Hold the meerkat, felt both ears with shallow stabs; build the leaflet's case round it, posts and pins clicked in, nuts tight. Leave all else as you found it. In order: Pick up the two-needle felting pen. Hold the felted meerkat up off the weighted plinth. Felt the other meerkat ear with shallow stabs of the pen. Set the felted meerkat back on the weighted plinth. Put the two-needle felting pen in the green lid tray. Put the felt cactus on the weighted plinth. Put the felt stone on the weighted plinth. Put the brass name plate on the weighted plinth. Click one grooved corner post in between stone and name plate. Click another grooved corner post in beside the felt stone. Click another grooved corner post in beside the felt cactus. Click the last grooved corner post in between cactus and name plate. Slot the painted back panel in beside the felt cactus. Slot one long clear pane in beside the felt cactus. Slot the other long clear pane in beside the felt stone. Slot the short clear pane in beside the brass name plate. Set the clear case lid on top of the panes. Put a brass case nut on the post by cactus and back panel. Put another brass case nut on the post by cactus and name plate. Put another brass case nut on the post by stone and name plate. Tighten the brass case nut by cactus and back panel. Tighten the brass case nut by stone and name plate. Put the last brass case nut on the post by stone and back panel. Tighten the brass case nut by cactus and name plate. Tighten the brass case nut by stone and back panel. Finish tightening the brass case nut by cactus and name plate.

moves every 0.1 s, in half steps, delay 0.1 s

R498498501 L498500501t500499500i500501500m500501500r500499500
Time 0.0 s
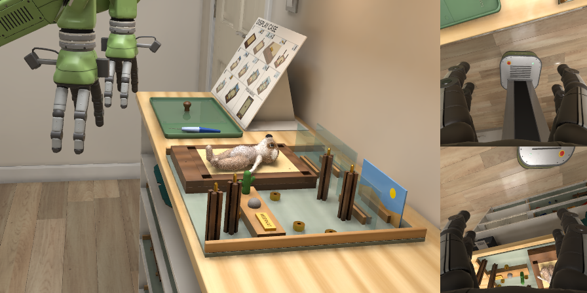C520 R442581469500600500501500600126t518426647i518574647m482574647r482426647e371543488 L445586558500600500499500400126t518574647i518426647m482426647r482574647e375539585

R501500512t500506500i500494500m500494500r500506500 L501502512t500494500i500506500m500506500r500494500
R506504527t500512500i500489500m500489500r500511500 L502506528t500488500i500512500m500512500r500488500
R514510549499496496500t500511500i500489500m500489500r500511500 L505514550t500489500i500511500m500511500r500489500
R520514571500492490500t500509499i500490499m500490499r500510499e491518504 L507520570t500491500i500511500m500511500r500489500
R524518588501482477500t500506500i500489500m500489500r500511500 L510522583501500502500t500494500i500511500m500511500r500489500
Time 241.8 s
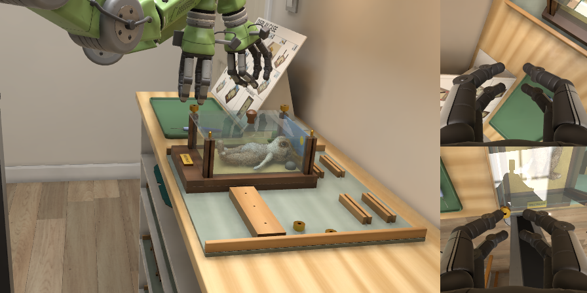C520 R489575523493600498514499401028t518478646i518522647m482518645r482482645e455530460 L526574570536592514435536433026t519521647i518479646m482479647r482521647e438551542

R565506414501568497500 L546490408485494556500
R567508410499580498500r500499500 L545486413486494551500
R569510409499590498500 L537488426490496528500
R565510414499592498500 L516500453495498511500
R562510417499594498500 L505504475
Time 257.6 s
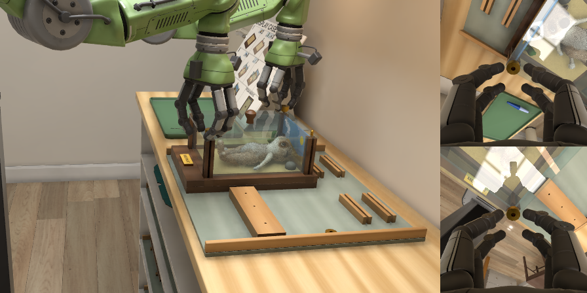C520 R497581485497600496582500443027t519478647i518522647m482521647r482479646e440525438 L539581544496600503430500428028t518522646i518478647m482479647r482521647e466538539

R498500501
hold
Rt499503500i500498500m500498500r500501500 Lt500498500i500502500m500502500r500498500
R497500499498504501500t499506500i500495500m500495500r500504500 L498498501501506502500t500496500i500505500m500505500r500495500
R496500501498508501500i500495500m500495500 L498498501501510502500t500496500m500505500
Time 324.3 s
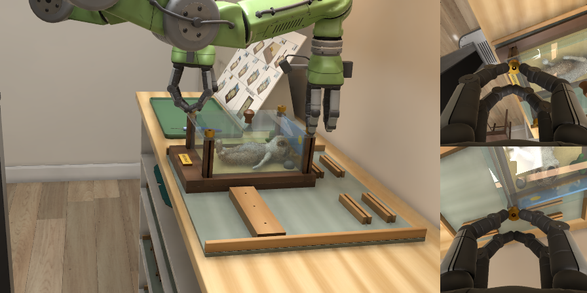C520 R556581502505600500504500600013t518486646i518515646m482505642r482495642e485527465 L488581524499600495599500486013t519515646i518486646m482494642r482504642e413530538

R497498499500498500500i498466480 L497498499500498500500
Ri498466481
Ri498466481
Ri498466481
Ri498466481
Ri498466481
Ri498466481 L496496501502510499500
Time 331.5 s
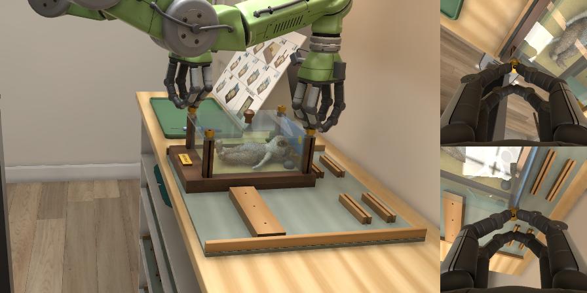C520 R553580500503600497583500556005t519491645i518511645m482505642r482495643e485530465 L486580525497600496575500434004t518510645i518490645m482495643r482506643e412527538

R493506490498532501500t500515492i500477487m500483491r500517490 Lt500487494i500521489m500514492r500485492
R493506490498532501500 Lm500514493r500486493
R493506493498528501500i500478488m500484491r500516491 Li500520490
R495506493498516501500 Lt500488494m500513493
R495506493498506501500
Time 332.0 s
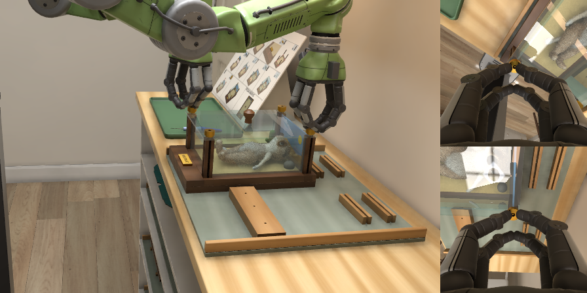C520 R552580499501600496595500531005t518490645i518512645m482505642r482495643e485531465 L486580525497600497575500434004t518510645i518490645m482495643r482506643e412527538

Li500519490r500487493
Lm500512494
L499500498500504500500t500489495i500519491
L499500498500510500500r500487494
L497500499500518500500
L497500499500526500500e502504499
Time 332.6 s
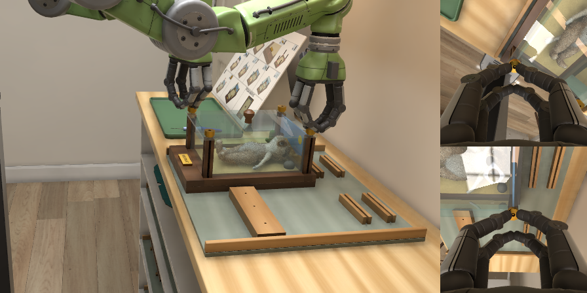C520 R552579499501600496595500530005t518491645i518512645m482505642r482495643e485531465 L486580525497600497573500432004t518510645i518490645m482495643r482506643e412527538

L498500501500528500500
L497500499500522500500i500518491m500511494r500488494
L497500499500516500500
L499500498500512500500t500490495i500517492m500510495r500489495
L499500498500512500500
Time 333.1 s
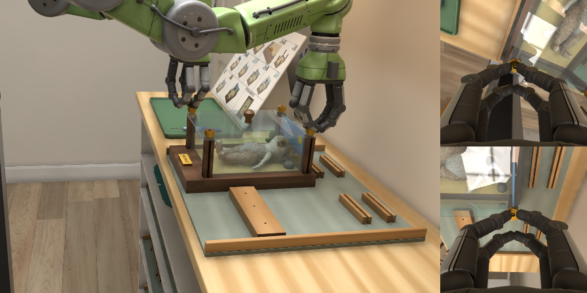C520 R552579499501600496595500530005t518490645i518512645m482505642r482495643e485531465 L485580526496600497558500418005t519511645i518490646m482495643r482506643e412527538

L499500498500512500500
L499500498500514500500
Re500500500 L497500499500522500500e500508500
L497500499500526500500
L498500501500522500500
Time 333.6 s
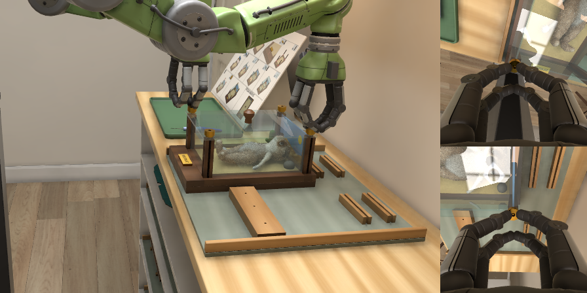C520 R552579499501600496595500530005t518490645i518512645m482505642r482495643e485531465 L485579526496600498546500411005t519511645i518489646m482495643r482506643e412527538

L499502498500516500500
L499502498500512500500
L497502499500510500500
L499502498500510500500
L499502498500514500500
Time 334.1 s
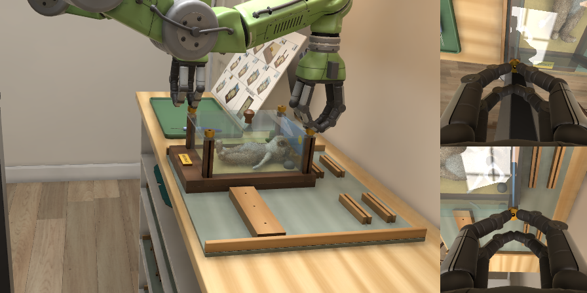C520 R552579499501600496595500530005t518490645i518512645m482505642r482495643e485531465 L485579527496600499532500405005t519511645i518490646m482495643r482506643e412527538

L497500499500522500500
L497500502500530500500
L498502501500532500500
L498502501500528500500
hold
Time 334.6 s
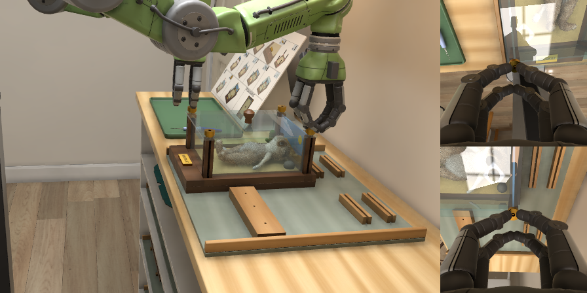C520 R552579499501600496595500530005t518490645i518512645m482505642r482495643e485531465 L485579528496600500511500401004t519510645i518490645m482495643r482506643e411525538

L499502498499504503500
hold
L498502497500500500500
hold
hold
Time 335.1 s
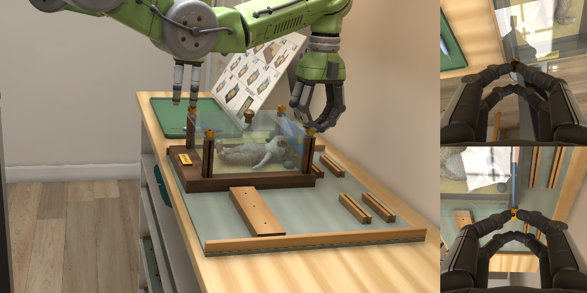C520 R552579499501600496595500530005t518490645i518512645m482505642r482495643e485531465 L485579528495600500504500400004t519510645i518490645m482495643r482506643e411525538

R497510492 L499500498
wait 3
Li500516492r500489494
Lt499494497i500510495m500504498r500495497
Lt499504500i500498499m500493502r500506501
Lt499510501i500489501m500484503r500515503
Lt500511502i500487502m500485503
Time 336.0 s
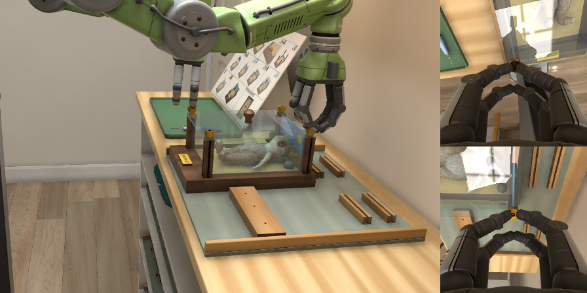C520 R552580499501600496595500530005t518490645i518512645m482505642r482495643e485531465 L485579529495600500504500400006t519512645i518490645m482492644r482509644e411525538

Lt500510502i500490502r500510502
Lt500503501
Li500499500
hold
hold
L499500496500496500500
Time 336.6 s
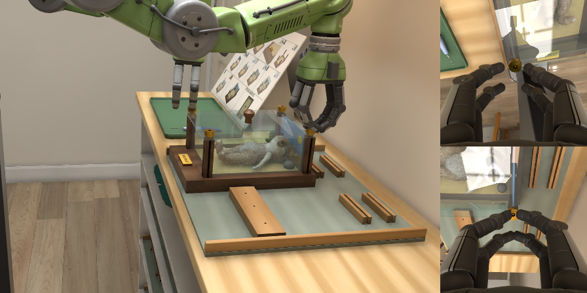C520 R552580499501600496595500530005t518490645i518512645m482505642r482495643e485531465 L485579528495600500504500400027t518522647i518479647m482479646r482521646e412525538

Re499502498 L499506491501478502500e504518499
Re499500498 L498510487501456502500e507528500
L501510487500438500500
L504506488500432500500
L504504488500436500500
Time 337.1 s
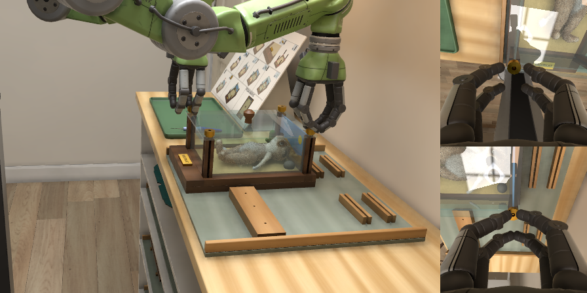C520 R552580499501600496595500530005t518490645i518512645m482505642r482495643e485531465 L485581526495600498546500411027t518522647i518479647m482479646r482521646e413531538

L503504491500446500500
L501504494500468500500
hold
hold
L500504500501502502500t500498500i500503500m500502500r500498500
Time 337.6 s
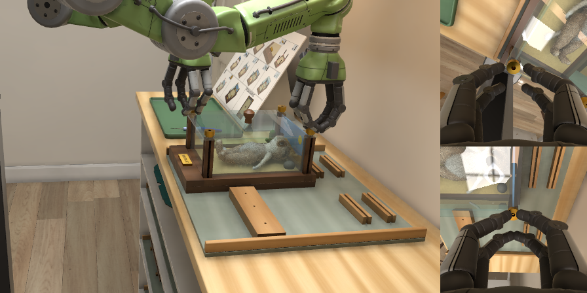C520 R552580499501600496595500530005t518491645i518512645m482505642r482495643e485531465 L485582525497600496567499426027t518521646i518479647m482479646r482521646e413533538

L499504503502504503500t500492500i500505500m500508500r500492500
L499504503501506502500t500495500i500505500m500510500r500490500
L498504501501506502500t500495500i500505500m500505500r500495500
L496504501501510502500t500495500i500501500m500504500r500496500
L496504501501516502500
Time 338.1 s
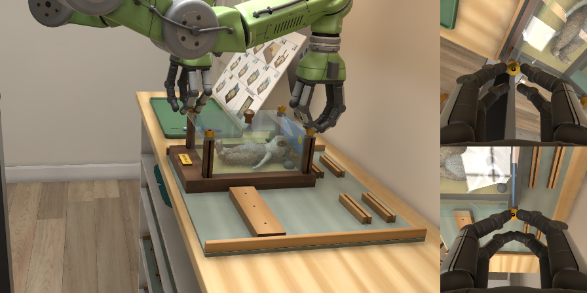C520 R552580499501600496595500530005t518490645i518512645m482505642r482495643e485531465 L486582525496600497565500424018t518516647i518483647m482487646r482513646e413532538

L496504501501522502500t500488495i500520492m500518492r500482492
L494506502499530503500t500476487i500538479m500533480r500467480
L493504505499534503500t500473484i500541474m500533477r500467477
L493504505501534502500t500477487i500537478m500527482r500473482
L491504501501534502500t499478488i500533481m500525485r500476485
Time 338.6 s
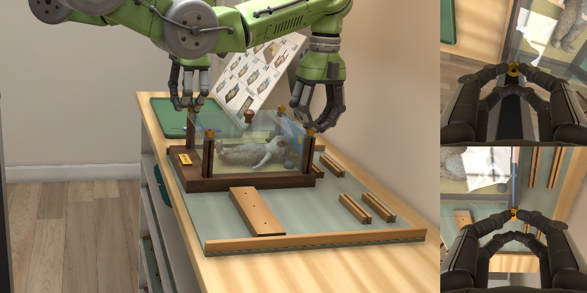C520 R552580499501600496595500530005t518490645i518511645m482505642r482495643e485531465 L486582526495600498545500411012t519514646i518486646m482495643r482505643e413531538

L491502501499534503500t499479489i500531483m500524485
Ri500476487m500483490r500517490 L491502501499534503500i500532482
L489502502501534502500t499478488m500525484r500475484
L489502502500534500500
R495510493 L489502502498534501500
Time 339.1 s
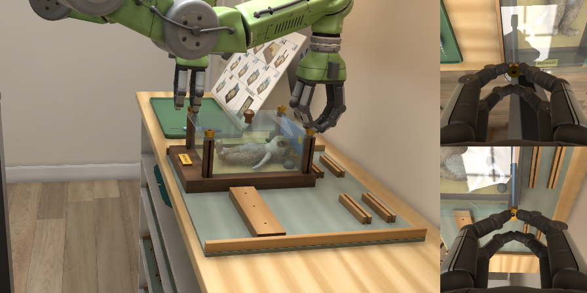C520 R552580499501600496595500530005t518490645i518511645m482505642r482495643e485531464 L486582528495600500516501401011t520513646i518486646m482495643r482505643e413529538

L489502502499534503500
Rt501517492i500475487m500482490r500518490 L489502502501534502500
L491502504501534502500
L491502504499534503500i501532482
L488502503499526503500i502531482
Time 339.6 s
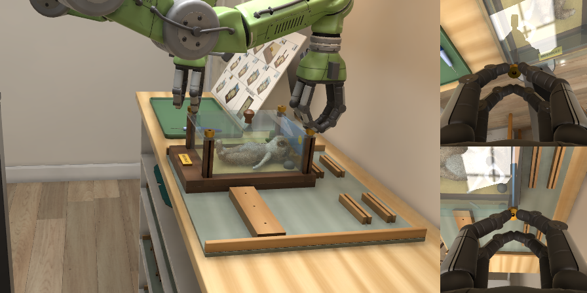C520 R552580499501600496595500530005t518490645i518511645m482505642r482495643e485531464 L486582529495600502486501401008t520512645i518488645m482495643r482505643e413527538

R495510493 L484504501499516503500
Rt500516492i500477488m500483491r500517491 L482504502499514503500t498481490i500527484m500524485r500476485
L482502502499512503500
L482504502499512503500
L482504502499512503500t498483491i500526485
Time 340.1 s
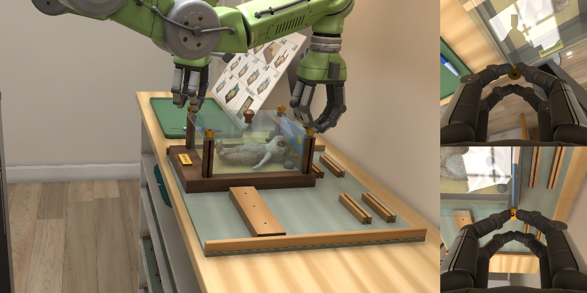C520 R553580499500600496595501530005t518490645i518511645m482505642r482495643e485531464 L487582529495600502471501404004t520510644i518490644m482495643r482505643e413526538

Rt500515492i500478488m500484491r500516491
hold
Lm500523486r500477486
Rt500517492i500477487m500483490r500518490
R496498501500500500500t500518491i500475486m500481489r500520488
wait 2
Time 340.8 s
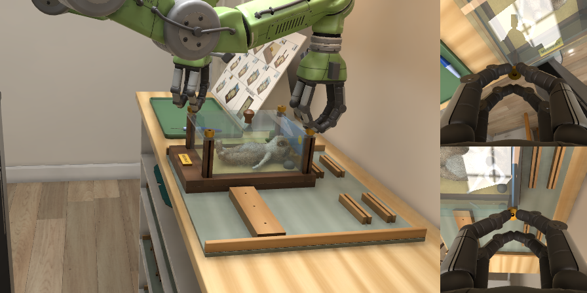C520 R553580499500600497595501530005t518490645i518511645m482505642r482495643e485531464 L487582529495600502469501405004t520510644i518490644m482495643r482505643e413526538

R494498499
R494496502500500500500
hold
Rr500519488 Lm500522486r500478486
Rm500482489r500518488 Lm500521486r500479486
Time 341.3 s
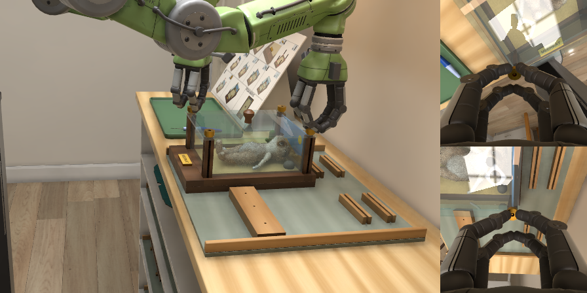C520 R553580499499600497595502530005t518489645i518510645m482505642r482495643e485530464 L487582529495600502469501405004t520510644i518490644m482495643r482505643e413526538

Lt499484492i500525486m500520487r500480487
Rt501514493i500479489m500487492r500513492 L487502502t499492497i500513495m500509495r500491495
Rt501501498i500495496m500504499r500497499 L496502501501502502500t500501500i500501500m500497500r500503500
R494500499499500498500t500487501i500512501m500521504r500480504 L497502499i500499500m500496500r500504500e512508499
R495506496496500498500t500482502i500517502m500526505r500475505e503502501 L496500501t500502500i500498500m500495501r500505501e509514499
R497506495i500518503m500520504 L496498501t500502500i500498500e504510499
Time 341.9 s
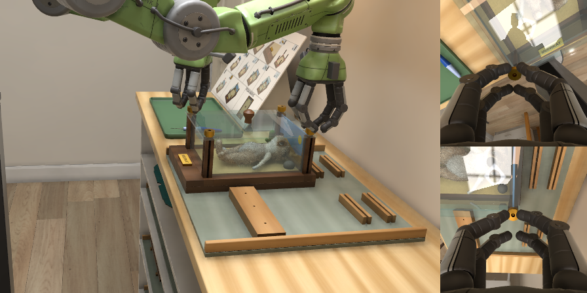C520 R552580499501600495595501531024t518479646i518519645m482521645r482479645e485531465 L487582529495600503469501405008t521512644i518488645m482491643r482509643e414527538

R499500496i500510501r500490501e503496501 L497496499500500500500t499503500i500497500m500497501r500503501e504506499
R501488497t500498500i500503500m500502500r500497500e503494501 L497488499t498512501i500489501m500488502r500512502e504502499
R499474498r500501500 L497476499t498518501i500486501m500484502r500517502e506498498
R485468496r500501500 L496470498t498514501m500485502e504496499
R466472492m500499500e492494496 L493468493t499504501r500509501e503496501
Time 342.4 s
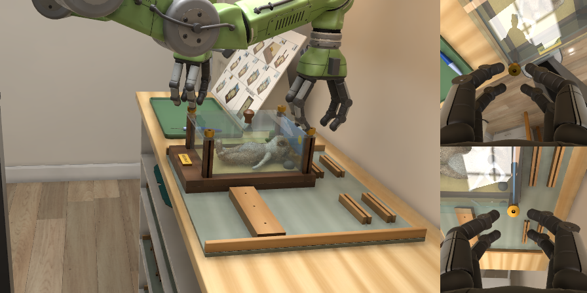C520 R551576498501600495595501530040t518472646i518528647m482530646r482471647e485529464 L487577529495600503469501405038t519529646i518475646m482476646r482524646e414528538

R445474487 L484462484500502500500
R424470481r500501500e473508489 L475454478e494486502
R423468480m500499500e474510491 L474452476e495484503
R438476484 L479460480
R462486490 L487476487
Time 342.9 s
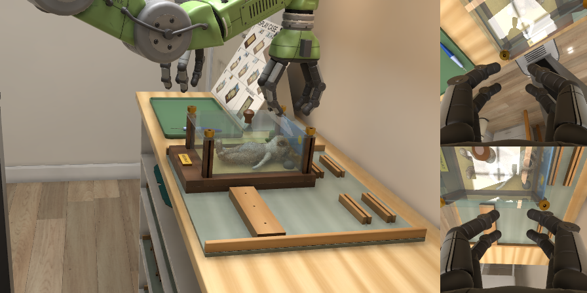C520 R535568494501600495595500530040t518472646i518528647m482529646r482471647e472532459 L482566524495600503468501405039t518528647i518473646m482472646r482528646e412524539

hold
L500498500498500501500
R500500500
hold
hold
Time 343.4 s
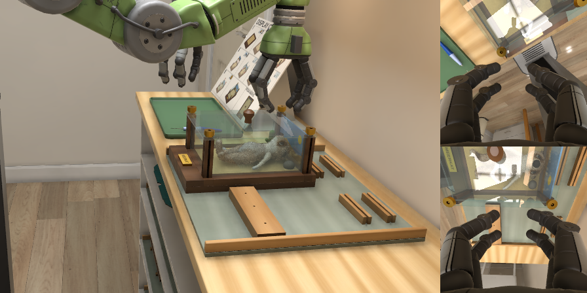C520 R533568493501600495595501530040t518472646i518528647m482528646r482471647e471532458 L481565524494600502468500405039t518528647i518473646m482472646r482528646e412523539

hold
L496500498
R496500498 L496500498
hold
hold
